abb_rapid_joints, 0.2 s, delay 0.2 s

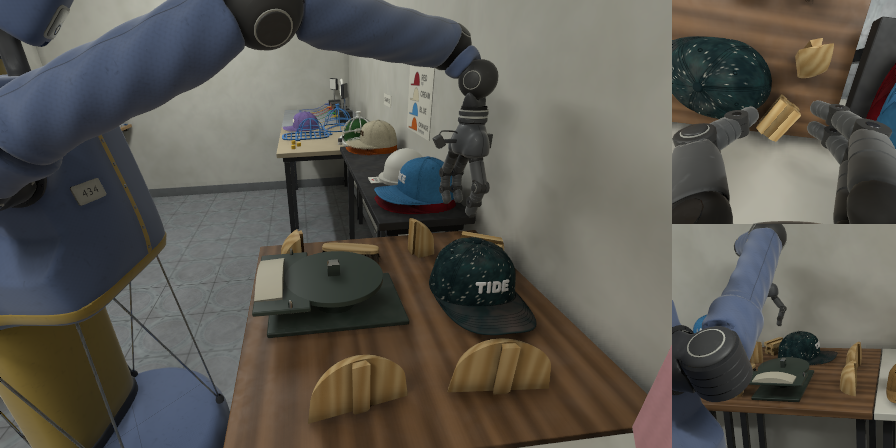R joints 117 -8 -131 51 -75 48 41, 955 83 153, -2 -4 -100, -22 98 -3, 67, tips 0 -46 177, 15 44 178, -15 44 178. Torso joints 488. Base. Camera 723 -715 469, -7 90 -42, 100 7 -3
MoveAbsJ [117.3,-7.7,-131.4,51.2,-75.2,48.2,41.4], vmax, fine, tool0;
g_MoveTo 67.5;
Set_thumb [0.0,-45.9,176.7];
Set_index [15.2,44.0,178.2];
Set_middle [-15.2,44.2,178.1];
Set_torso [487.5];
Set_base [0.0,0.0,0.0];

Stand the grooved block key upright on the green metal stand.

MoveAbsJ [114.3,-14.2,-141.5,40.4,-73.8,57.2,65.5], vmax, fine, tool0;
g_MoveTo 68.0;
Set_thumb [0.0,-46.2,176.7];
Set_index [15.2,44.3,178.2];
Set_middle [-15.2,44.6,178.1];
Set_base [0.1,0.0,0.0];
